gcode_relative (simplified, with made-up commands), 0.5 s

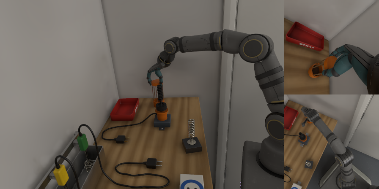R 581 -171 124, 0 0 -100, 96 -27 0, 47, tips 10 9 104, 17 66 105, 2 71 105. Base. Camera 200 674 512, 43 -79 -43, -90 -43 -12

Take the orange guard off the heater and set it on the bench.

G91 G1 X-4.7 Y3.2 Z22.7 A1.7 B-0.9 C-0.3 S68.5
M100 (thumb) 1.1 -12.1 -0.1
M100 (index) 0.9 12.7 0.2
M100 (middle) 1.4 11.7 0.0
